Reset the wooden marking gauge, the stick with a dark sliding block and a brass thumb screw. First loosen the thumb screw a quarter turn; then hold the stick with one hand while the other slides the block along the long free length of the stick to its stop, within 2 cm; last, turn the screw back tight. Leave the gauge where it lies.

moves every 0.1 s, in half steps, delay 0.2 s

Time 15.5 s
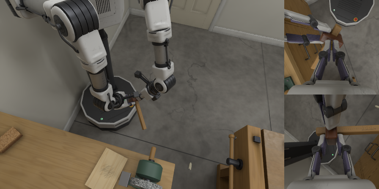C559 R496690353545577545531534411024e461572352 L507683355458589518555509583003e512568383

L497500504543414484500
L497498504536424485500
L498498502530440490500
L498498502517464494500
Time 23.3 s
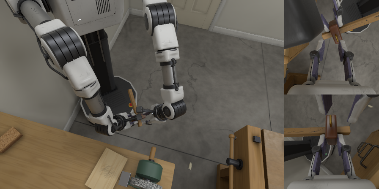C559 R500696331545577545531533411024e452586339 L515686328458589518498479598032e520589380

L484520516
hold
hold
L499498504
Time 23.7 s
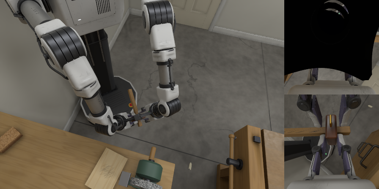C559 R500696331545577545531533411024e452586339 L511690332458589518468467589032e518588379

hold
L499498504500500500468
hold
hold
hold
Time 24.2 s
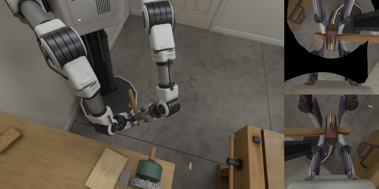C559 R500696331545577545531533411024e452586339 L511690332458589518468467589025e518588379

hold
hold
L497498504492518503500
L498498502477550509500
L496496501464576515500
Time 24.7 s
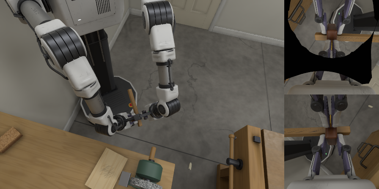C559 R500696331545577545532533411024e452586339 L511690332458589518468467589003e518588379

L498498502457590518500
L497498504457592518500
L497498504455594518500
L497498504457594518500
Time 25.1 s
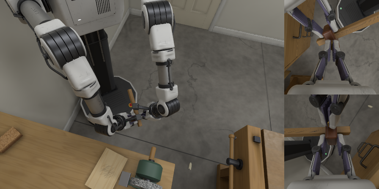C559 R500696331545577545531533411024e452586339 L511690332459589518520490597003e518588379

L497498504457592518500
L497498504461584517500
L497498504466572513500
L497498504476550511500
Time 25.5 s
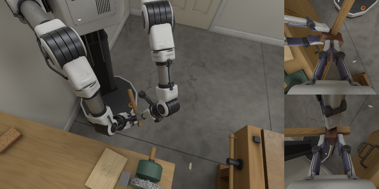C559 R500696331545577545531533411024e452586339 L511690332459589517573521565003e518588379

L497498506489524505500
L497498506498508502500
hold
hold
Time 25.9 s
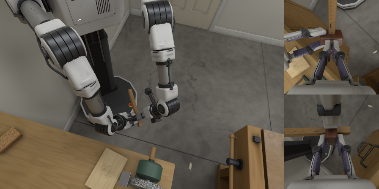C559 R500697331545577544531533411024e452585339 L511690332459590517586532539003e518588379

L499498504500500502524
hold
L499498504
hold
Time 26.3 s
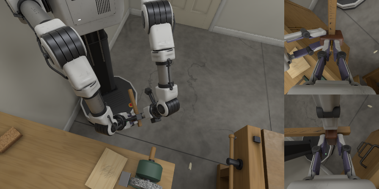C559 R500696331545577544531533411024e452585339 L511690332459589517587532538007e518588379

L501492504
L523470511
R496496501500502500500 L548446521
R481486493497514495500 L573440540
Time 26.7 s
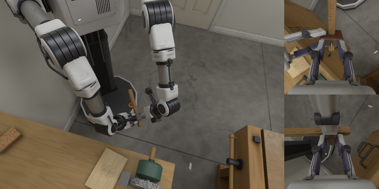C559 R500697331545577545531533411024e452586339 L511690332458589517586533538030e518588380

R460476482493530489500 L585452560
R433468473494550487500 L578464563
R414464466498564488500 L565470555
R402464462504574488500 L538480534502502498500
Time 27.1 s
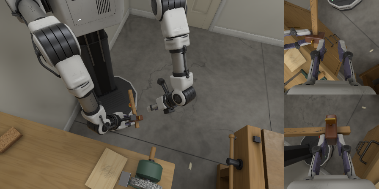C559 R495694328554576536520529407024e449582337 L526680340458589516586534538030e525577383

R402468462507578491500
R402476462509578493500
R403480460509580493500 L498498502
R403486460507580495500
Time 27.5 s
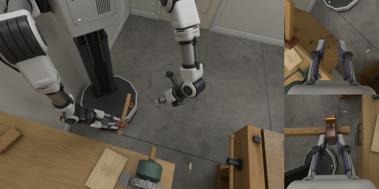C559 R479688321569571509481531407024e433572330 L533677346458589517586533538030e531571387

R397490459502582500500
R386498460499582506500
R378504461494580511500
R372510464492576517500
